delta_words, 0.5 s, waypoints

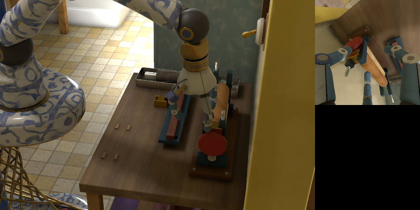R 101 668 977, 11 99 9, -32 -5 95, 82, tips 0 -47 146, 43 25 147, -43 25 147. Base. Camera 840, 0 55 84, 100 0 0

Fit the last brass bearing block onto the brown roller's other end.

R left 35 up 15 away 90 tipnear 1 tipleft 1 close 25t500512500i489493500m511493500 B500500500
